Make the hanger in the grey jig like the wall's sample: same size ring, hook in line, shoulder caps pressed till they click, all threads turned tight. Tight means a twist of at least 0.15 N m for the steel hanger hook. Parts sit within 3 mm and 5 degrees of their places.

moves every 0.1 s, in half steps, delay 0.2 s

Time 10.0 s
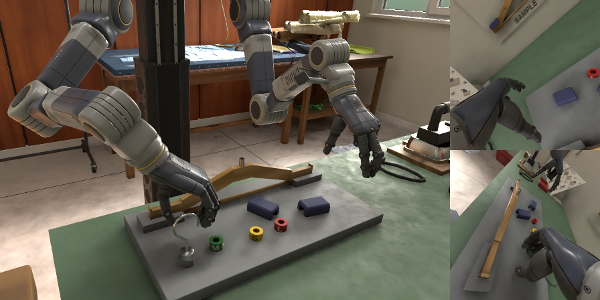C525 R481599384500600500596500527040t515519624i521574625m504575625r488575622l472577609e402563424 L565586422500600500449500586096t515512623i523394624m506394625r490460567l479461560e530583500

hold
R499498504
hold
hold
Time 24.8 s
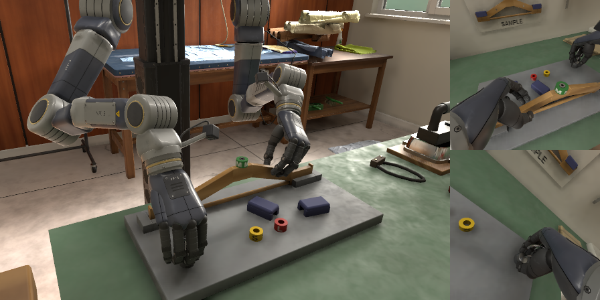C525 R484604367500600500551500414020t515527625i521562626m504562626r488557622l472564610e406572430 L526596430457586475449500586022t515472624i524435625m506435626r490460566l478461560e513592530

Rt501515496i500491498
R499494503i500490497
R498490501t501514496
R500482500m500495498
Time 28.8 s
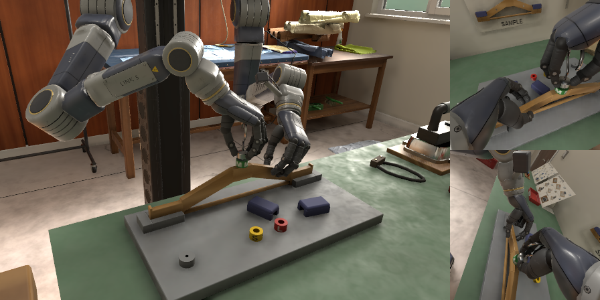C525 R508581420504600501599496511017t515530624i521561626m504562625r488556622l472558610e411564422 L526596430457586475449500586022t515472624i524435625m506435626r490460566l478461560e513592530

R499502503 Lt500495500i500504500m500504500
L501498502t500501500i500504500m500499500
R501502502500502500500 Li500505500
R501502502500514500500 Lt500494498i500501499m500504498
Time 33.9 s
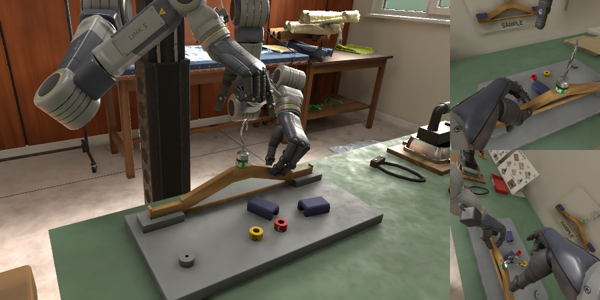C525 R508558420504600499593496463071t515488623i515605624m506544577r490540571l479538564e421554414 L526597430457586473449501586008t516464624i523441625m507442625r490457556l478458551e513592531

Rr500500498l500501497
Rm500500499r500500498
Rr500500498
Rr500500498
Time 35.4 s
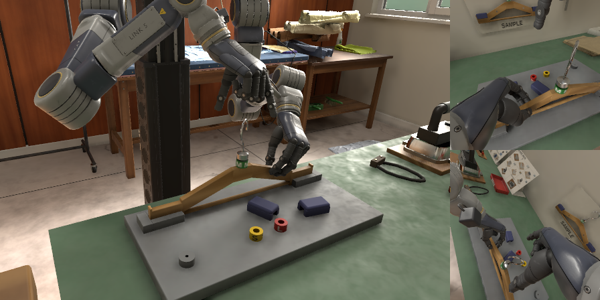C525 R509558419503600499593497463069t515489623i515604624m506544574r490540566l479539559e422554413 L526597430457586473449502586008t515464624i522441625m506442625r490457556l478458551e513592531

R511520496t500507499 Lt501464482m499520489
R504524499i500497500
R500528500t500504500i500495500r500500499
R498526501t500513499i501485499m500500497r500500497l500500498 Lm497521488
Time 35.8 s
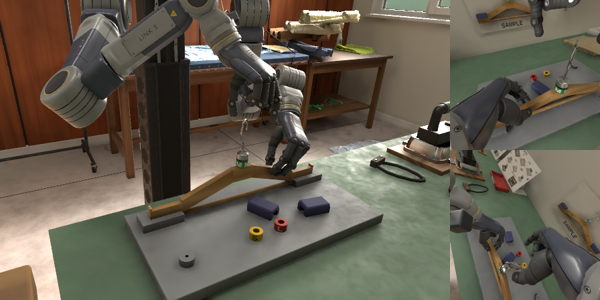C525 R513561418501600500593500463043t515507624i515586626m506544574r490540566l479539559e425554414 L526597430457586473449501586008t515464624i523442625m507442625r490457556l478458551e513592531

R498522501t500501500i499500500m501500500r500499500l500500501
R501514502i500504500m500500501r500500501l500500501 L499510503
R506508511
R513502519
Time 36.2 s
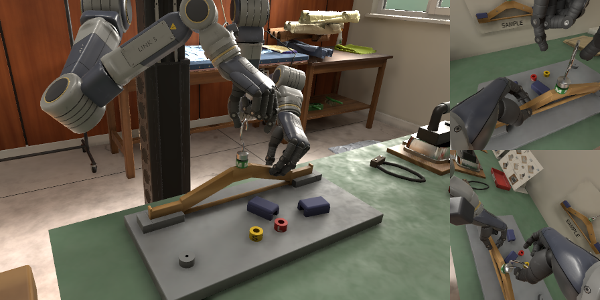C525 R512566417501600500593499463030t515515624i516577625m506544573r490540565l478539558e423557415 L526597430457586473449501586008t515464624i523442625m508442625r490457556l478458551e513592531

R523500520499498503500i500501500
R535500511499496503500
R539500498500496500500e527484491
R536498482501496497500t500501500
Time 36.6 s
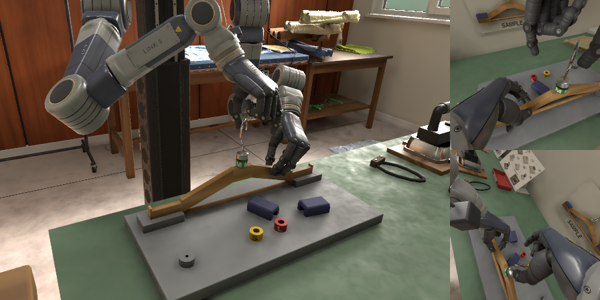C525 R516567421500600500593500464039t515509624i515584625m506544575r490540566l478539560e428556415 L526597430457586473449501586008t515464624i523442625m507442625r490457556l478458551e513592531

R523498469500496500500
R509498463500496500500
R490500463499496498500
R477500468499496498500t499503500
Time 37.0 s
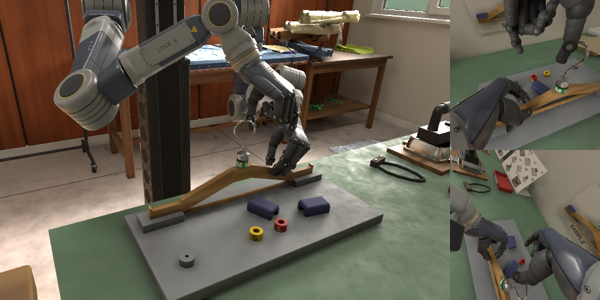C525 R523567416499600500594501467042t516507624i515584625m506544575r490540566l478539560e431554414 L526597430457586473449501586008t515464624i523441625m507442625r490457556l478458551e513592531

R461500479500496500500t496501500 Lt500465482i499515494m497522487
R455502492500494500500t495499500
R458502512500494500500
R467500528500496500500t498497500e473510507 Li497512496
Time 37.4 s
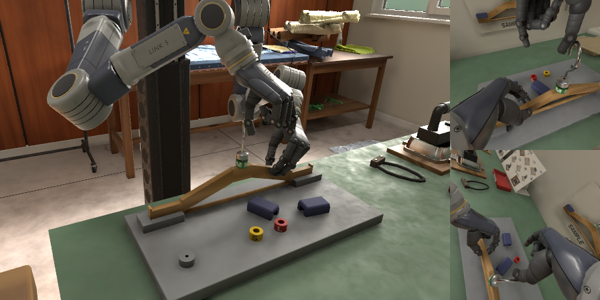C525 R519567411500600500595500469037t516512624i515584625m506544575r490540566l478539560e426555414 L526597430457586473449501586008t516464624i523442625m507442625r490457556l478458551e513592531

R482500540500496500500e487504504
R496500546500496500500t501496500
R514500542500496500500t502496500
R530500534501494502500t503497500 Li498513495
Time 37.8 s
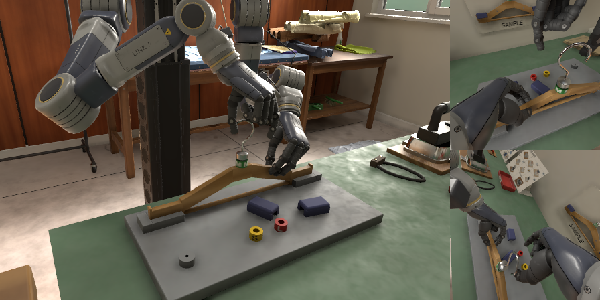C525 R512567415501600500596499472038t512511624i515584625m506544575r490540566l478539560e421557415 L526597430457586473449501586008t515464624i524442625m507442625r490457556l478458551e513592531

R538500519t504498500
R542498505500496500500
R538498487499496498500t505501501
R529498474499496498500t504503501
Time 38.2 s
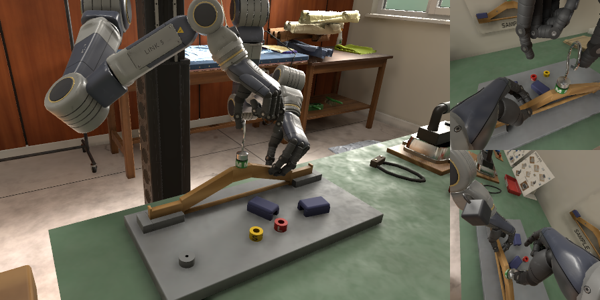C525 R517567422499600500597501476042t512507624i515584625m506544575r490540566l478539560e426556415 L526597430457586473449501586008t516464624i525442625m507442625r490457556l478458551e513592531

R513500464500496500500t502505501
R498500461500496500500t500506500
R482498464499496498500
R468500473499496498500t497503499
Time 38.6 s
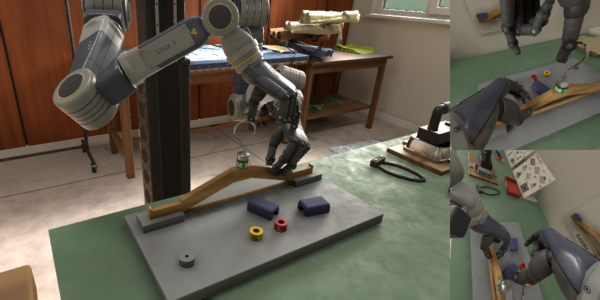C525 R523567417500600500598500479043t518506625i515584625m506544575r490540566l478539560e430554414 L527597430457586473449501586008t516464624i525441625m507442625r490457556l478458551e513592531

R456502487500494500500t494499499e461506502
R454502507500494500500t495497499
R463500523500496500500t496496500
R476500535500496500500t498495500
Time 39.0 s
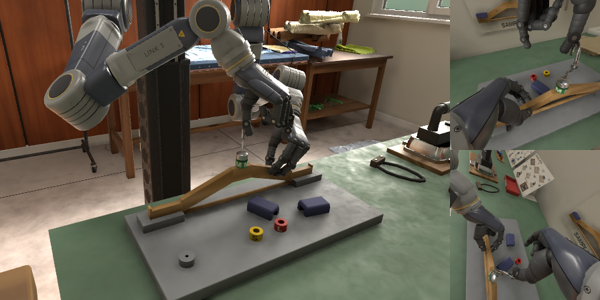C525 R516567412500600500599500483035t516514624i515584625m506544575r490540566l478539560e422555414 L526597430457586473449501586008t516464624i525441625m507442625r490457556l478458551e513592531

R491500543500494500500
R506500544t501496500
R523500537501496502500
R536500526501496502500t503498500
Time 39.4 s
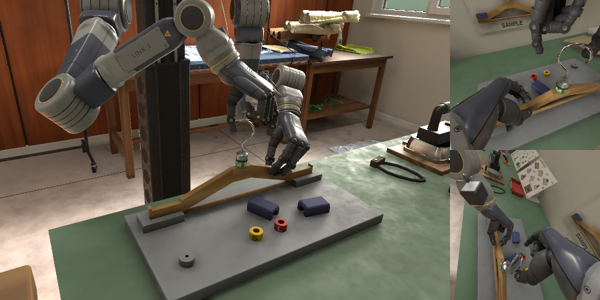C525 R512567418501600500599499486039t512510624i515584625m506544575r490540566l478539560e421557416 L526597430457586473449501586008t516464624i525441625m507442625r490457556l478458551e513592531

R540500508500496500500
R540498493500496500500t504501501
R528498484500496500500t504503501
R518498484499496498500
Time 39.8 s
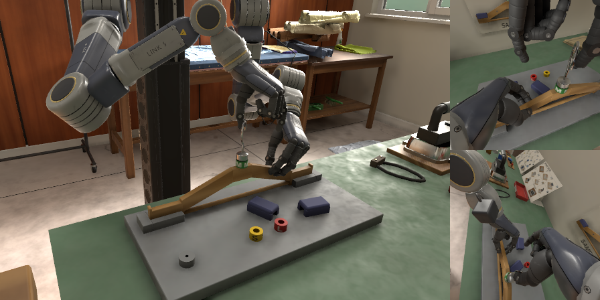C525 R518567423500600500599500489043t513505624i515584625m506544575r490540566l478539560e427556415 L526597430457586473449501586008t516464624i525441625m507442625r490457556l478458551e513592531

R507498489t502505500
Rt500506500
R500500500500500500500
Rt498505500 Lm498522486
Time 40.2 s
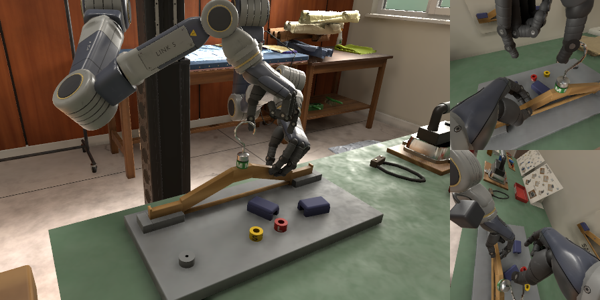C525 R523567420500600500600500492043t517506625i515584625m506544575r490540566l478539560e430554414 L526597430457586473449501586008t516464624i525441625m507442625r490457556l478458551e513592531

R500500500
R501502489t497503500
R500502481e494494496
R493502473500498500500e487494494
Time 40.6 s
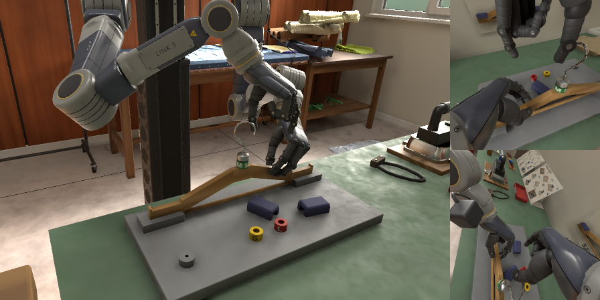C525 R523567420500600500600500492039t517510625i515584625m506544575r490540566l478539560e430554414 L526597430457586473449501586008t516464624i525441625m506442625r490457556l478458551e513592531

R483500468500496500500t498500499
R470500474500494500500t497498499
R460502486500494500500t497495499
R458502506
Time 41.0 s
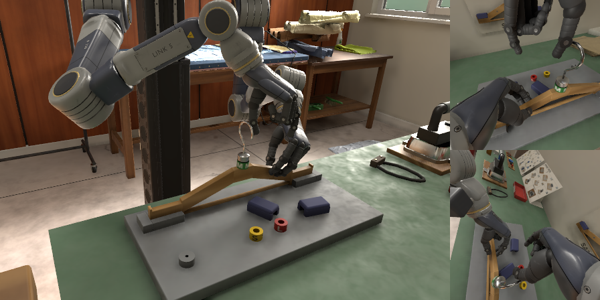C525 R521567413500600500600500493035t517514624i515584625m506544575r490540566l478539560e426554413 L526597430457586473449501586008t516464624i525441625m506442625r490457556l478458551e513592531

R463500521500496500500t499495500
R475500533500494500500t500495501
R489500542500494500500
R504500543500496500500t502497501
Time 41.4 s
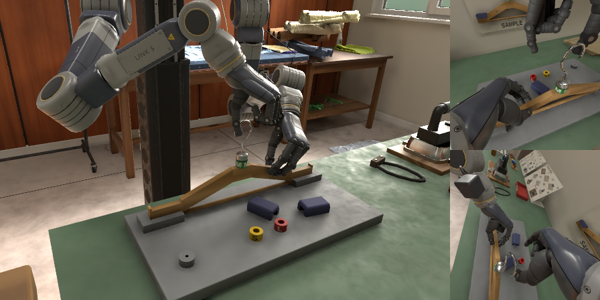C525 R513567414500600500600500496038t514511623i515584625m506544575r490540566l478539560e421556415 L526597430457586473449501586008t515464624i525441625m506442625r490457556l478458551e513592531

R518500541500496500500
R531500530500494500500t503500500
R539498515e531484492
R540498499502496499500t504503500
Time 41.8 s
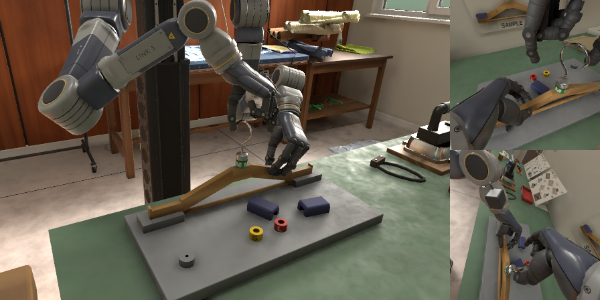C525 R514568424500600500600500501043t513506625i515584625m506544575r490540566l478539560e424557415 L526597430457586473449501586008t515464624i525441625m506442625r490457556l478458551e513592531

R535498486500496500500
R527500472500496500500t502505500
R513500464500496500500t501505500
R494498464500494500500t500505500 Lt501466483i496514494
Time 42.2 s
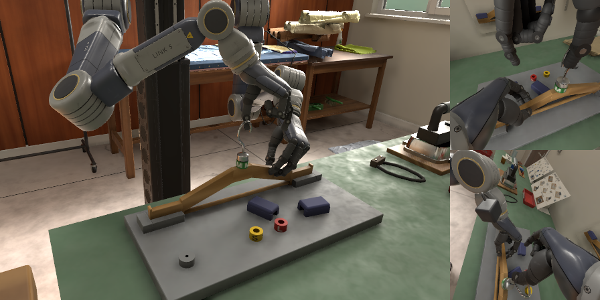C525 R521568423500600500600500504044t517505624i515584625m506544575r490540566l478539560e429555414 L526597430457586473449502586008t515464624i525441625m506442625r490457556l478458551e513592531

R480498466
R467500475499496498500
R455502485500496500500t496494500 Li497516493
R449504500499494503500t493488500
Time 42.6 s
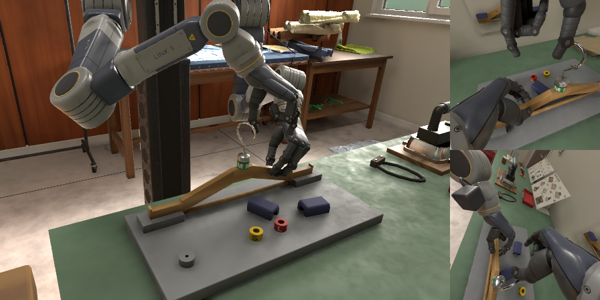C525 R521567416500600500600500508031t523518624i515584625m506544575r490540566l478539560e427554414 L526597430457586473449502586008t516463624i524440625m506441625r490457556l478458551e513592531

R458502518500494500500t495489500e466512507 L503510501502500499500
R475502532500494500500t497492499e477510506 Li497514495
R490500541500494500500t499494500
R506500544
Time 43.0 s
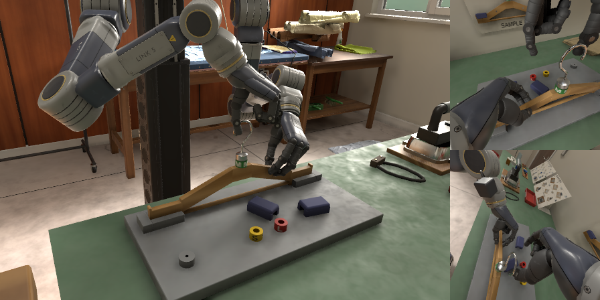C525 R513567416500600500599500511039t516510624i515584625m506544575r490540566l478539560e422556415 L526597430457586473450501586008t515464624i524442625m506442624r490457556l478458551e513592531

R520500540500496500500t501499500
R532500527500494500500t502502500
R538500513t502503500
R539498498502496499500t502505500
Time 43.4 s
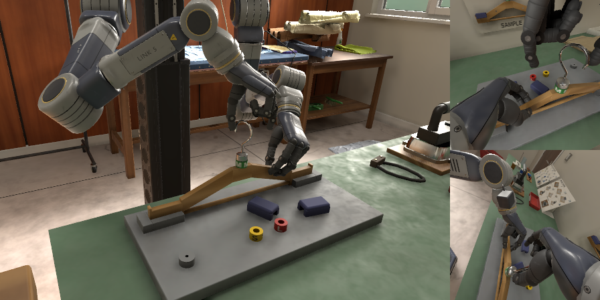C525 R514568425500600500599500515046t514503624i515584625m506544575r490540566l478539560e425556415 L526597430456586473450501587008t515464624i524441625m506442624r490457556l478458551e513592531

R535498484502496499500t502506500
R525500473500496500500t502507501
R511498465499496498500t502506501
R494498464499496498500t501505500
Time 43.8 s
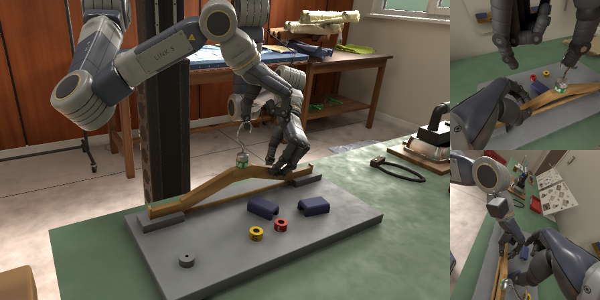C525 R521568424500600501598500518044t516505624i515584625m506544575r490540566l478539560e430554414 L526597430456586473450501586008t515464624i524441625m506442624r490457556l478458551e513592531

R479500467498496501500t500503500 Li497516493
R465502476498494501500e472500497
R455502485500494500500t495493500
R449504500500496500500t493486500
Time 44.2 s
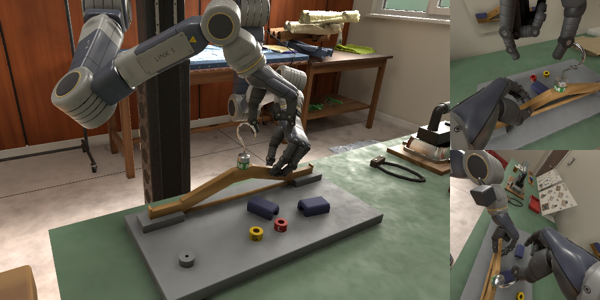C525 R521567417500600500598500521029t523520624i515584625m506544575r490540566l478539560e428553413 L526597430456586473450501586008t516463624i524440626m506441625r490457556l478458551e513592531

R453506516500494500500t493482500
R473504532500494500500t496487499 Li497514495
R492500540500494500500
R504500537t500496500
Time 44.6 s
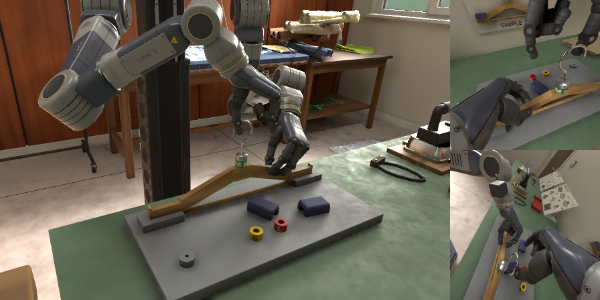C525 R513567417500600500597500524038t516511624i515584625m506544575r490540566l478539560e423555414 L526597430457586473450501587008t515464624i524441625m506442624r490457556l478458551e513592531

R509500527501496502500t501500500
R507500515t502502501
Rt503505501
Rt503506501
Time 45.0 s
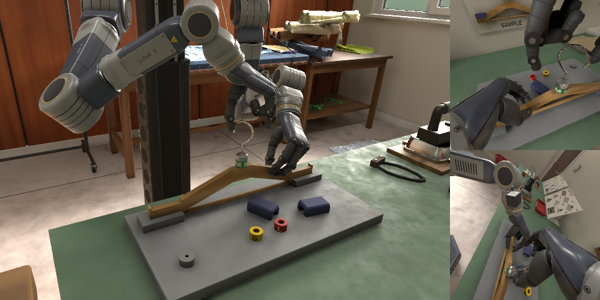C525 R512567424500600500596500528047t513502624i515584625m506544575r490540566l478539560e423557415 L526597430456586473450501587008t515464624i524441625m506442624r490457556l478458551e513592531

Rt503506500
Rt503506500
Rt503505500
R503500501t503504500
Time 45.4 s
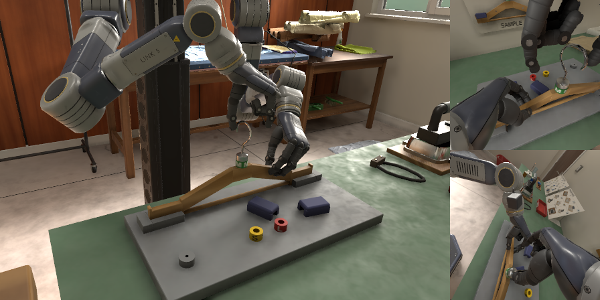C525 R513567425500600500596500528043t515506624i515584625m506544575r490540566l478539560e424556415 L526597430456586473450501587008t515464624i524441625m506442624r490457556l478458551e513592531

Rt502504500
hold
hold
R499502498t499501500i500492500
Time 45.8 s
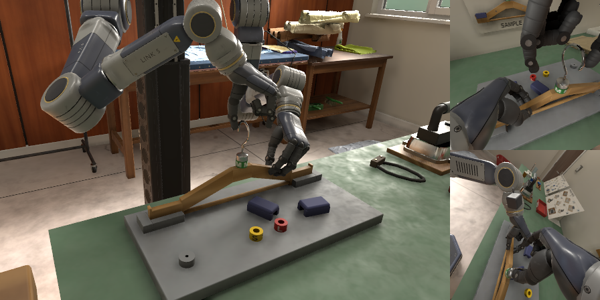C525 R513568425500600500596500528040t518509624i515584625m506544575r490540566l478539560e424556415 L526597430456586473450501587008t515464624i524441625m506442624r490457556l478458551e513592531

R496502493t498500500i500488500
R493502485i500488500
R494500481t498499500i500488500
R498500482t499501500i500493500
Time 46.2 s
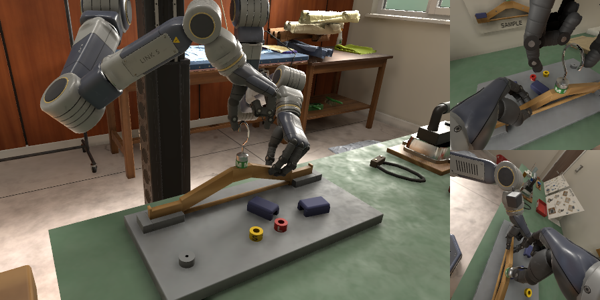C525 R512568424500600500596500528035t517510624i515578626m506544575r490540566l478539560e423557415 L526597430456586473450501587008t515464624i524441625m506442624r490457556l478458551e513592531

R502500487t500513499i501491498m500500498r500500499l501500499
R500500494t500504500i500496500m500500499r499500500l501500500
R495498497t500509500i500496500r499500500
R491496499t499511501i499499501m500500501r500500501
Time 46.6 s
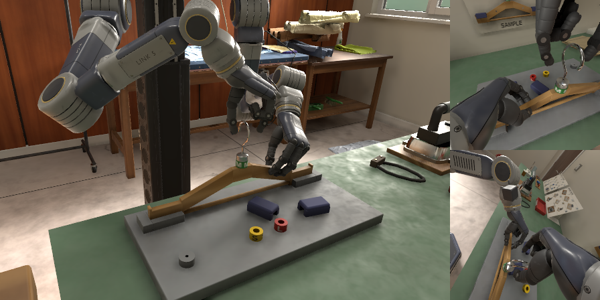C525 R512568420500600500596500528027t515513624i516566625m506544574r490540566l479539560e423556415 L526597430456586473450501587008t515464624i524441625m506442624r490457556l478458551e513592531

R489496499t500512500 Lt500466483i497515494
R489496497t500507500i500497500
R489496497t502515495i503483494m500500498r500500498l500500498e487496498
R491498499t500502500i500500499m500500501r500500499l500499500
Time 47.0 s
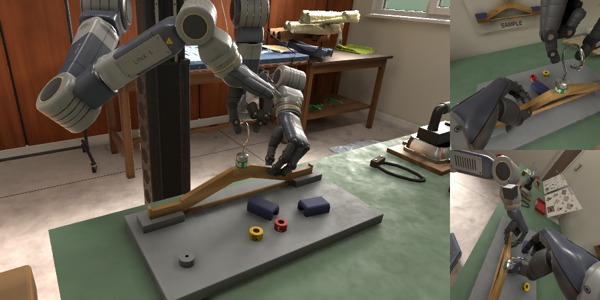C525 R510568419500600500596500528013t515526625i515563626m506543574r490540567l479539560e421557415 L526597430456586473450501587008t515464624i524441625m506442624r490457556l478458551e513592531

R493498498500504500500t500506499i500496499m500500499r500500499l500500499
R496498501500526500500t501511497i501492497m500500497r500500497l500501498
R499500503500552500500t502517494i503484494m500500497l501500497
R501500502500576500500t499494502i498509502m500500502r500500501l500500501
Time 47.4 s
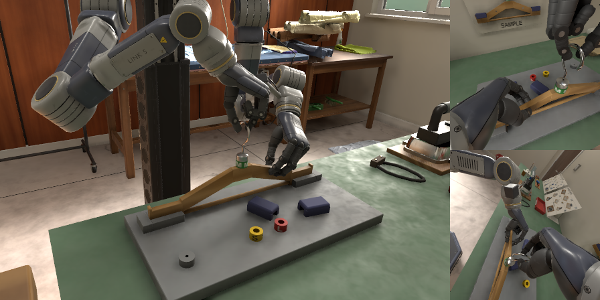C525 R508567419500600500596500527002t516533623i516557624m506543574r490540565l479539559e419556415 L526597430456586473450501587008t515464624i523441625m506442624r490457556l478458551e513592531

R501498502500590500500m500500502r500500502l500500502
R501498502500596500500i498511503m500500502l500500502
R503500501500598500500m500500501r500500501l500500501
R503500501498598501500r500500501e565488493
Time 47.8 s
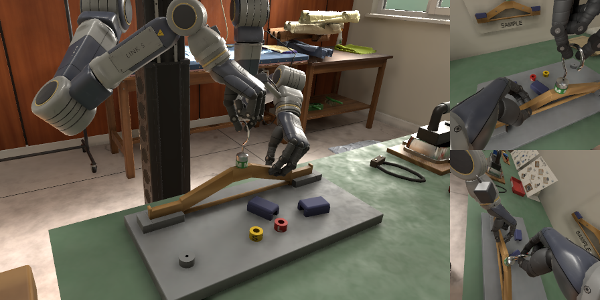C525 R508567419500600500594500467004t515533624i516560625m506544573r490540565l478539559e420559417 L526597430456586473450501587008t515464624i523441625m506442624r490457556l478458551e513592531

R503498501498594501500
R501498502498582501500e573480497
R501500504500568500500i499501500e550436473
R501500504501560502500e533376447
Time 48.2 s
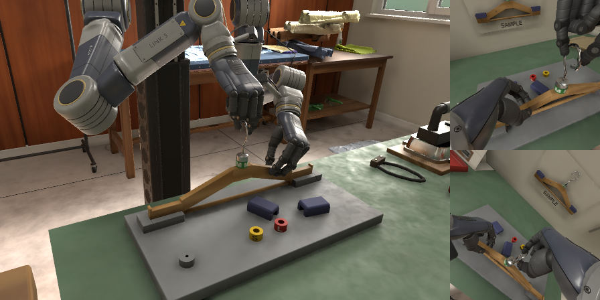C525 R508567419501600500556500417007t514531624i516562625m506544574r490540566l478539559e431558416 L526597430456586473450501587008t515464624i523441625m506442624r490457556l478458551e513592531

R500500500501560502500t502500500e532348451
R500498500501562502500t503500500e540360474
R500498500500554500500e537394492
R500498500500544500500t503501500e532428502
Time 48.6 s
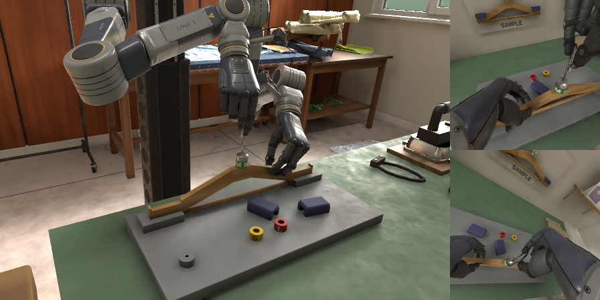C525 R508567419500600500512500401007t513531624i515562625m506544574r490540566l478539559e440536408 L526597430456586473450501587008t515464624i523441625m506442624r490457556l478458551e513592531

R500498500500542500500e530442507 Le498500501
R500498500500546500500t504501500e531442511
R498498501500548500500e532448515
R498498501500550500500t505502500e531452517
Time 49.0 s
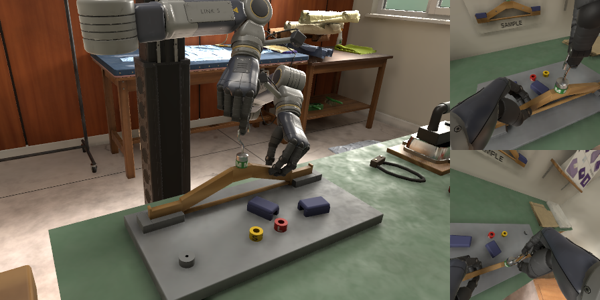C525 R508567419500600500475500403008t513530624i516562625m506544574r490540566l478539559e448517408 L526597430456586473450501587008t515464624i523441625m506442624r490457556l478458551e513592531

R498498501500546500500i499502501e527462517
R500498500500538500500e521474514
R500498500500524500500t506503500
Rt507504500i498502500
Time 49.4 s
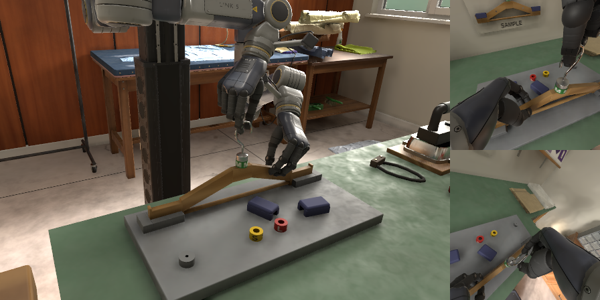C525 R508567419500600500443500418008t513530625i516562625m506544574r490540566l478539559e454507411 L526597430456586473450501587008t515464624i523441625m506442624r490457556l478458551e513592531

Rt508504500i498502500
hold
R498500501t509503499i498503500 Lt500469485i498514494m499520488
R498500501501482502500t510494499i498512500e492470503 Lt499485495i499506498m500509496
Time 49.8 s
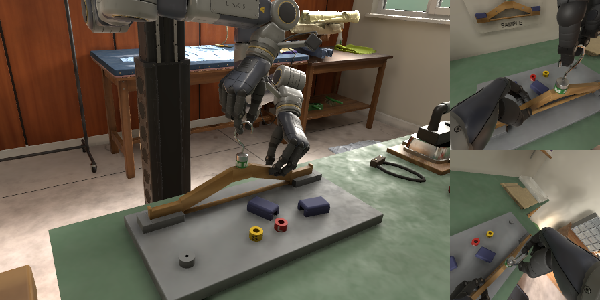C525 R508567419500600500435500424008t512530625i516562626m506544574r490540566l478539559e456505412 L526597430456586473450501587008t515464624i523441625m506442624r490457556l478458551e513592531

R498500501501454502500t510488499i497518499e481434506 Lt500501500i500499500m499500500
R498500501500428500500t509486499i498520499e460432501 L499508503t500502500i499498500m499498500
R498498501502408499500t505488499i499515499 L499506503t500502500i500497500m499497500
R496498501500410500500t496496500i501500500 L499498503t500503500i500496500m500496500
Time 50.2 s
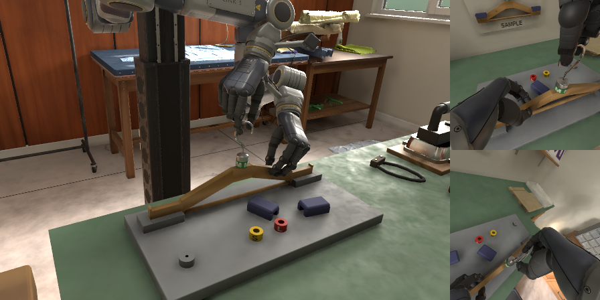C525 R508567419500600500449499414016t518526624i515570625m506544574r490540566l478539559e454499413 L526597430456586473450501586010t515465624i524440625m506441625r490457556l478458551e513592531

R497498503499424498500t493501501i501494501 Lt500510500i500491500m500490500r500502502l500501501
R499492504500450500500i501493501 L498494501t500517500i500484500m501483500r500501504l501503503
R501486502500480500500t497502501 Lt500516500i500485500m501485500l500501503
R501476502 L503492503r500501506l501501505
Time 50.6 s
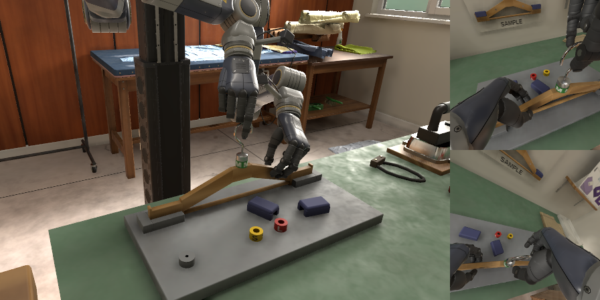C525 R508567419500600500515500401029t517517624i514578625m506544574r490540566l478539559e438493409 L526597430457586474450501586025t515473624i523433625m505433625r490458557l478459552e513592531

R499468503t499501500e489498497 L506486506
R499468503e490508495 L514468510r500501505l501501504
R499476503e494512494 L519452513
R498486501e497508497 L521452512
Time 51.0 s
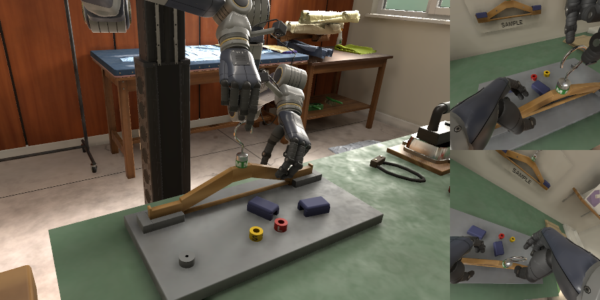C525 R508562419500600500519500402027t516518625i515576625m506543574r490540566l478539559e436492409 L527596431457586474450501586050t515486624i523421625m506421625r491460563l479460557e513592530

L518462511l500500501
L509478510
hold
L499498503
